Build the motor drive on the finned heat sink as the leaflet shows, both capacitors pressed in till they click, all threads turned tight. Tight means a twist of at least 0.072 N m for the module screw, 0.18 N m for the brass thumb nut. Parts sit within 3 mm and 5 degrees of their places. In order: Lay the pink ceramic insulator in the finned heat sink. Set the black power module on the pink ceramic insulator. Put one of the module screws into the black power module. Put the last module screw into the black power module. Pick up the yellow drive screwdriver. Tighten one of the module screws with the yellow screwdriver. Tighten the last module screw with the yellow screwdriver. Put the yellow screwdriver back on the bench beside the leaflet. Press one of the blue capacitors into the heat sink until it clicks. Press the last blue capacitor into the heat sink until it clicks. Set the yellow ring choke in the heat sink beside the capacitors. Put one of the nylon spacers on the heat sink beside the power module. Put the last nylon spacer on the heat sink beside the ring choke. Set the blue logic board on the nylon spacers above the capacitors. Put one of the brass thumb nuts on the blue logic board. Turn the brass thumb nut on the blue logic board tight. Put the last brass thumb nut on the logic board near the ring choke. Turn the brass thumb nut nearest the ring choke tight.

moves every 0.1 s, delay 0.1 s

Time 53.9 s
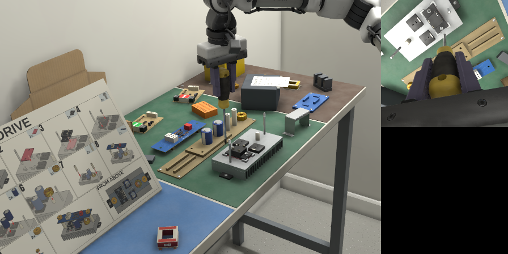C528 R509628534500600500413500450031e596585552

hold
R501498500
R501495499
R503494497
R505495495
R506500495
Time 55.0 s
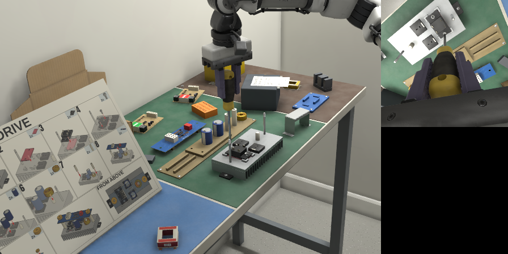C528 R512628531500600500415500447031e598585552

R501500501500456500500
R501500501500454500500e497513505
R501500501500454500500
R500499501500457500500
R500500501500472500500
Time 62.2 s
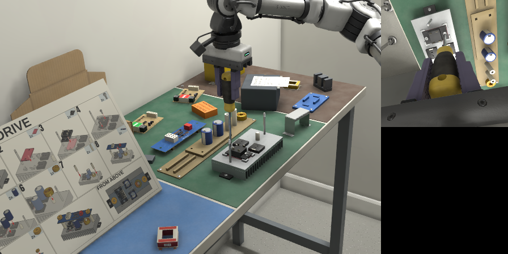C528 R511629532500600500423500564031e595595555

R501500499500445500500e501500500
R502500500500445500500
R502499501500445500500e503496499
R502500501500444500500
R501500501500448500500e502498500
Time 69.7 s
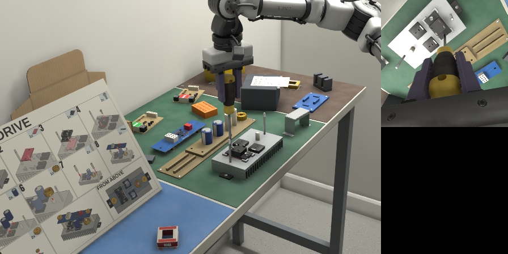C528 R512630532500600500406500466031e596594555

R499502500500556500500
R499502500500556500500
R499502501500556500500
R499502501500557500500e500496498
R499502501500556500500
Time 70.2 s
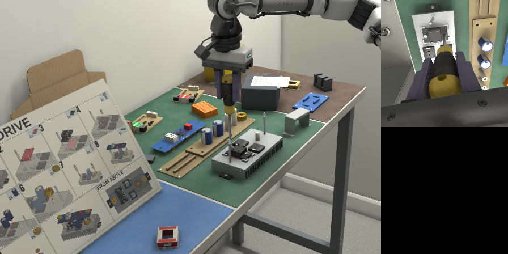C528 R511630531500600500414500550031e598586553

R499502501500556500500e498503501
R499502502500556500500e499502501
R500502502500556500500e500500500
R500502502500556500500e501500500
R501502502500556500500e501500500
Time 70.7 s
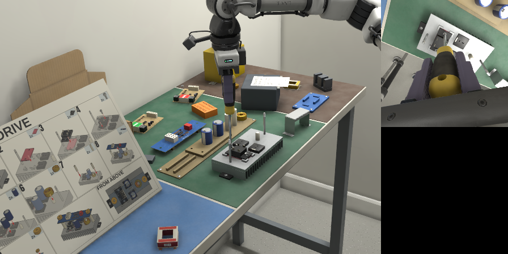C528 R511631532500600500505500600031e598586553

R501502502500556500500e500503501
R501502502500556500500
R500502502500555499500e500502501
R500502502500556499500e500501501
R501502501500556499500e500506503
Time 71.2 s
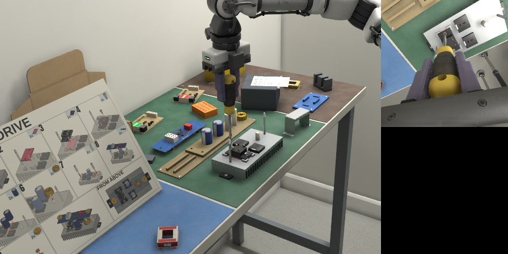C528 R511631533500600500586500552031e598586552

R502502500501556500500e502499500
R502502500501555500500e503497499
R502502500500555500500e501500500
R502502500500556500500e500502501
R500502500500552499500
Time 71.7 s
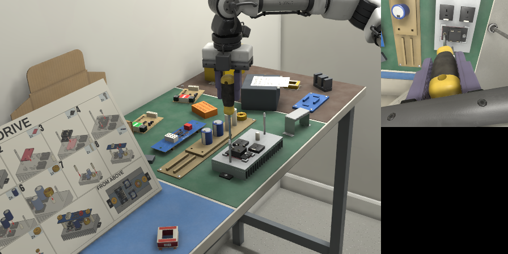C528 R512631533500600500591500457031e599586553

R500502500500534499500
R501502500500514500500
hold
hold
R500500501
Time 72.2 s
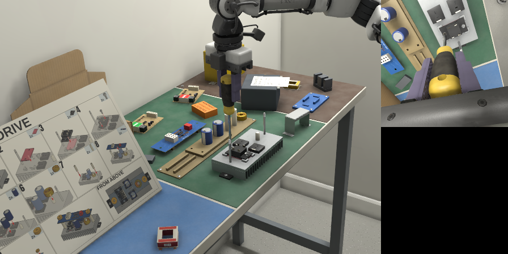C528 R512631533499600500566500425031e600584552

R500498500
R500496500
R500495499501496499500
R499497501500478499500
R499499501500458500500e495517507
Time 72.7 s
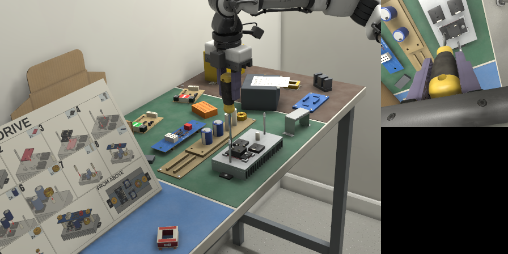C528 R512629532500600500570500429031e599584552

R499500501500447500500
R499500500500445500500
R499499500500445500500
R498499500500445500500
R499500500500445500500e496505501
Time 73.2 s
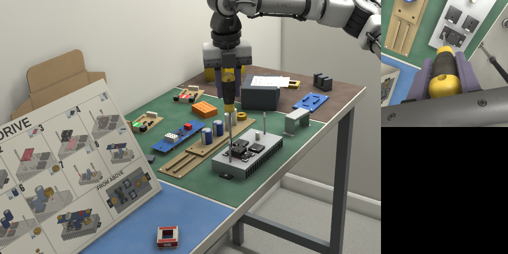C528 R512629533500600500599500513031e596592555

R499500499500445500500
R499500499500445500500e498504501
R499500499500445500500e499498499
R499500499500445500500
R500499498500444500500e500500500
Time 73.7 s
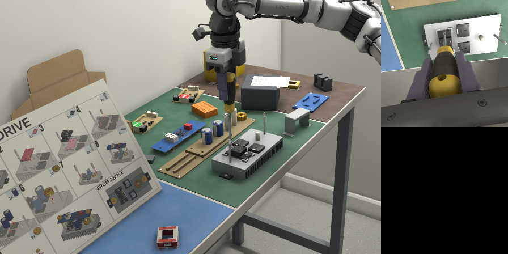C528 R511629533500600500544500590031e595594555

R500500498500444500500e500499500
R501500499500445500500e500499500
R501500499500445500500e501497499
R500500499500445500500
R500500499500445500500e499499499
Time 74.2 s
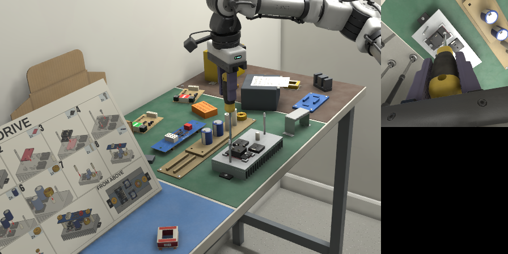C528 R511629532500600500450500587031e595594555

R501500499500444500500e500499500
R502499500500444500500e500499500
R502499500500445500500e501497499
R500500500500445499500
R501500500500445500500e500500500
